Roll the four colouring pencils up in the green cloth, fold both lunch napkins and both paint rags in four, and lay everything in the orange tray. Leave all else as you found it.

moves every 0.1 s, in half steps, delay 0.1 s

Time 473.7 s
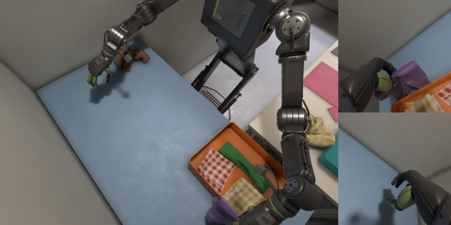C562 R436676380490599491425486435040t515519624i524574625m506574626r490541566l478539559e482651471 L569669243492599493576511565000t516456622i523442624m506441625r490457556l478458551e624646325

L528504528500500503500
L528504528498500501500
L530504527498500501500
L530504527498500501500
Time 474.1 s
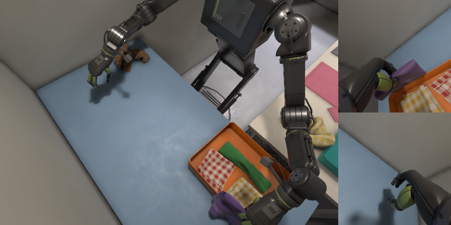C562 R436676380490599491425486435040t515519624i524574625m506574626r490541566l478539559e482651471 L575671249490599492575513564000t516456622i523442624m506441625r490457556l478458551e632651330

L529508526497500503500
L527512527498500504500
L527516527498500504500
L526518525495500504500
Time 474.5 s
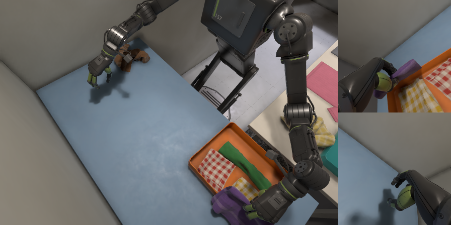C562 R436676380490599491425486435040t515519624i524574625m506574626r490541566l478539559e482651471 L581673254488599490575516564000t516456622i523442624m506441625r490457556l478458551e639655336

L525520524495500504500
L525518524497500505500
L525518524497500505500
L525520524495500504500
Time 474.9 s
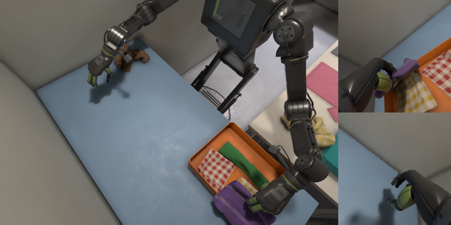C562 R436676380490599491425486435040t515519624i524574625m506574626r490541566l478539559e482651471 L587678259484598487574520564000t516456622i523442624m506441625r490457556l478458551e644660343

L523520522497500503500
L521520522498500504500
L517518517497500503500
L514518514497500503500
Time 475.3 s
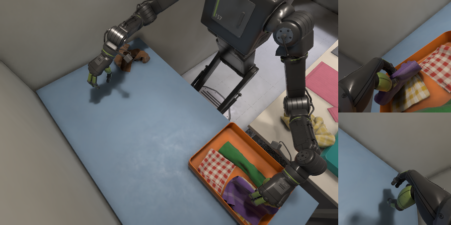C562 R436676380490599491425486435040t515519624i524574625m506574626r490541566l478539559e482651471 L592683263481597485573524563000t516456622i523442624m506441625r490457556l478458551e648663351

L513518513497500503500
L512518511497500503500
L510518512497500503500
L513520513498500504500
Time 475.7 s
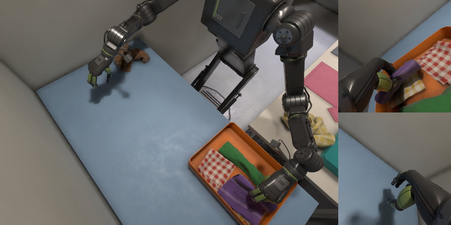C562 R436676380490599491425486435040t515519624i524574625m506574626r490541566l478539559e482651471 L595687266479596482573527563000t516456622i523442624m506441625r490457556l478458551e649666356

L513520513498500504500
L510518512497500503500
L508514509
L506510508498500501500
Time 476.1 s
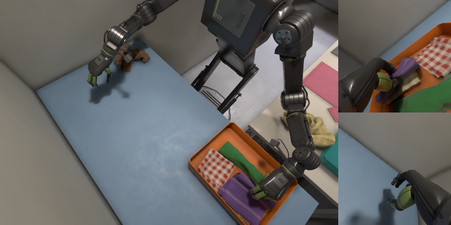C562 R436676380490599491425486435040t515519624i524574625m506574626r490541566l478539559e482651471 L597692268477595480572530562000t516456622i523442624m506441625r490457556l478458551e650668360

hold
hold
hold
hold
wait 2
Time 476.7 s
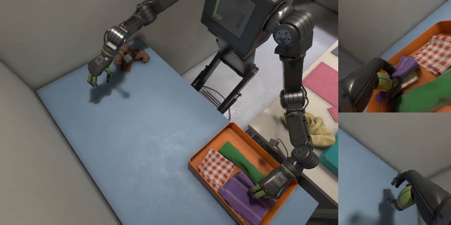C562 R436676380490599491425486435040t515519624i524574625m506574626r490541566l478539559e482651471 L598694268476595480572531562000t516456622i523442624m506441625r490457556l478458551e650668362

L500498500
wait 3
Lt501491496i499506498m500506497r500500501
L500496503t500502500i500499500m500499499r500500503l500500502
Lt499515502i501492500m501492500r500502508l501503505
Lt499519503i501489501m501490501r500501506l501503507
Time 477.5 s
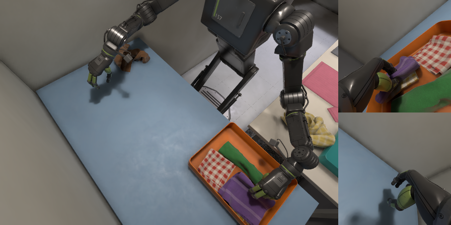C562 R436676380490599491425486435040t515519624i524574625m506574626r490541566l478539559e482651471 L598694268476595480572531562000t516456622i523441625m506441624r490458557l478458552e650668361

Lt499517502m500491501r500501503
Lt500508501m500496501r500500502l500500504
Li500499500r500500502l500500502
Lr500500502
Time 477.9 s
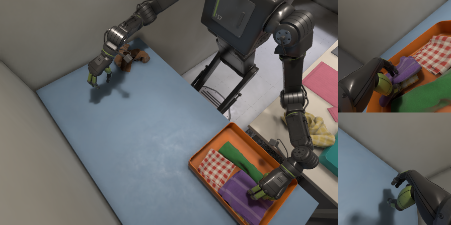C562 R436676380490599491425486435040t515519624i524574625m506574626r490541566l478539559e482651471 L598694268476595480572531562029t515475624i524431625m506431625r490459563l479461559e650668361

Lr500500502
L503496503r500501501
hold
hold
L500496503
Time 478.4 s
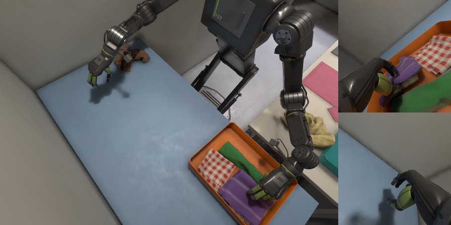C562 R436676380490599491425486435040t515519624i524574625m506574626r490541566l478539559e482651471 L598693268476595480572531562030t515476625i524431625m506430625r490460566l479461560e650668362

hold
hold
L501496502
hold
L503496503
L501496504
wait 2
L501496502
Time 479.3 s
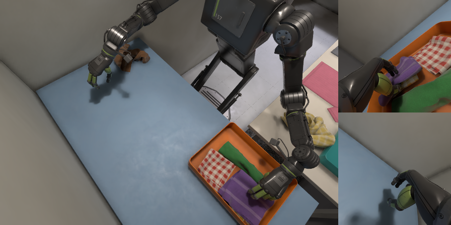C562 R436676380490599491425486435040t515519624i524574625m506574626r490541566l478539559e482651471 L598693269476595480572531562030t515476625i524431625m506430625r490460566l479461560e650668362

Le493502501
hold
hold
L501498504
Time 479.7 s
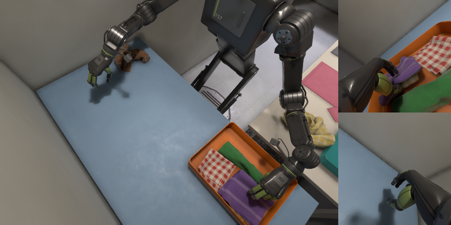C562 R436676380490599491425486435040t515519624i524574625m506574626r490541566l478539559e482650471 L598693268476595480572531562030t515476625i524431625m506430625r490460566l479461560e649668362

L501496504
hold
L504494505
L506490508
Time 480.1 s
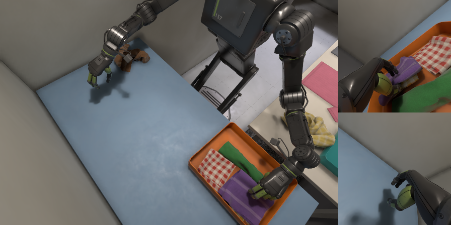C562 R436676380490599491425486435040t515519624i524574625m506574626r490541566l478539559e482650471 L598693269476595480572531562030t515476625i524431625m506430625r490460566l479461560e650668362

L508486509
L508484509
L509484508
L509484508
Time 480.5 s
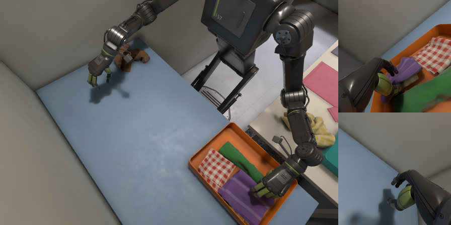C562 R436676380490599491425486435040t515519624i524574625m506574626r490541566l478539559e482650471 L600690270476595480572531562030t515476625i524431625m506430625r490460566l479461560e651668363

L508480509
L508476509
L508472509
L508468509
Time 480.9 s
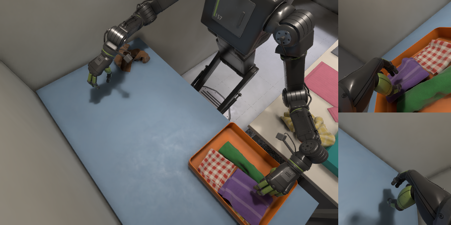C562 R436676380490599491425486435040t515519624i524574625m506574626r490541566l478539559e482650471 L602686272476595480572531562030t515476625i524431625m506430625r490460566l479461560e653667364

L505466509
L499466511
L486466517
L469466525502500499500
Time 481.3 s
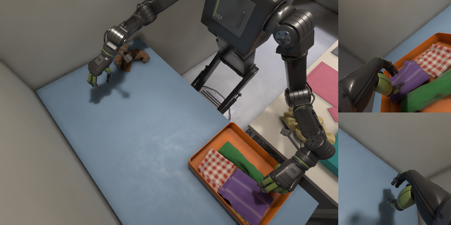C562 R436676380490599491425486435040t515519624i524574625m506574626r490541566l478539559e482650471 L602679274476595480572531562030t515476625i524431625m506430625r490460566l479461560e655666363

L450462533
L433458542503500497500
L424456546
L423456548500502497500e471506477
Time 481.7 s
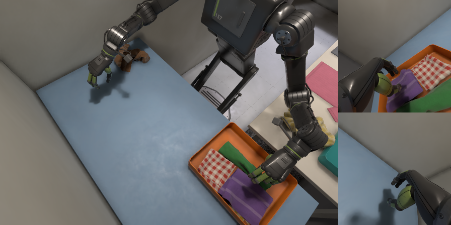C562 R436676380490599491425486435040t515519624i524574625m506574626r490541566l478539559e482650471 L590671281478596481572529563030t515476625i524431625m506430625r490460566l479461560e654666362

L423458548503502497500
L423458548503500497500
L421466546
L417480547502502499500
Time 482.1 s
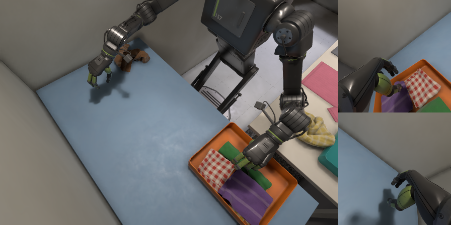C562 R436676380490599491425486435040t515519624i524574625m506574626r490541566l478539559e482650471 L573662292480596483573526563030t515476625i524431625m506430625r490460566l479461560e647667356

L414490547502504499500
L413496545502504499500e435510481
R501498502 L413498545502504499500e429512486
L413496545502506499500e427508487
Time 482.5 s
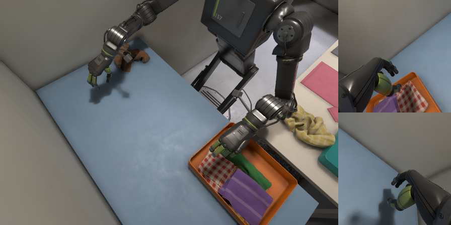C562 R436676380490599491425486435040t515519624i524574625m506574626r490541566l478539559e482650471 L553661301481597484575525562030t515476625i524431625m506430625r490460566l479461560e635668350

L414496547
L414498547502504499500
L413498545502504499500
L415498544502504499500
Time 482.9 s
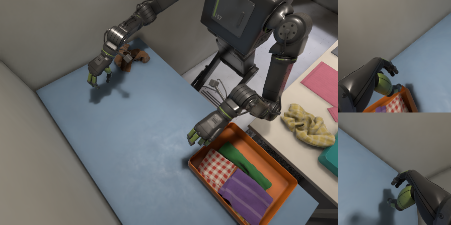C562 R436676380490599491425486435040t515519624i524574625m506574626r490541566l478539559e482650471 L534661311482597486577523559030t515476625i524431625m506430625r490460566l479461560e619669348

L415498544502504499500
L415496544502504499500
L434496536
L471498518501502502500
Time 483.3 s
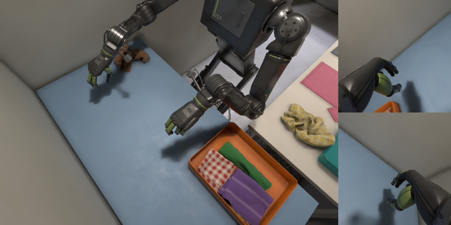C562 R436676380490599491425486435040t515519624i524574625m506574626r490541566l478539559e482651471 L515661321483598488579521557030t515476625i524431625m506430625r490460566l479461560e601668349

L498498504
hold
hold
hold
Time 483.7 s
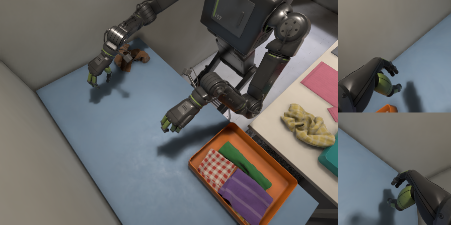C562 R436676380490599491425486435040t515519624i524574625m506574626r490541566l478539559e482651471 L513661322483598488579521557030t515476625i524431625m506430625r490460566l479461560e598668350

hold
L504500499
hold
hold
hold
